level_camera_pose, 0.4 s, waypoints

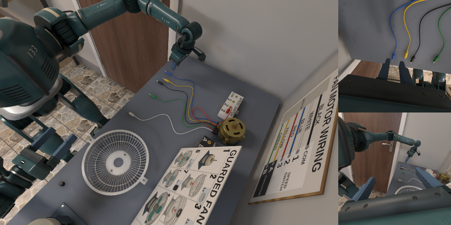R -308 500 213, 43 7 90, 83 -41 -36, 110. L 52 601 622, -22 96 17, -61 0 -79, 25. Base. Camera 687, 3 86 51, 100 -4 0
R423625303543507590583459464110 L513650405478596517439500421025 B500500500

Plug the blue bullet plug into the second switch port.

L507658411468592524439500421025
